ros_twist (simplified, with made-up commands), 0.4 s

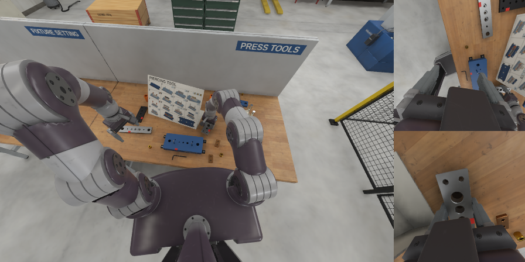R 533 -141 29, 1 -1 -100, -54 -84 0, 56. L 360 296 312, 0 1 -100, 82 -58 0, 94. Base. Camera 13 -6 862, 50 -4 -87, -9 -100 0

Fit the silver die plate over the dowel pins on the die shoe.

right_twist: {linear: {x: -0.125, y: 0.157, z: 0.142}, angular: {x: 0.02, y: 0.00, z: -1.07}}
right_gripper: {position: 0.046}
left_twist: {linear: {x: -0.003, y: 0.002, z: 0.000}, angular: {x: 0.00, y: 0.00, z: 0.00}}
left_gripper: {position: 0.094}
cmd_vel: {linear: {x: 0.000, y: 0.000}, angular: {z: 0.000}}
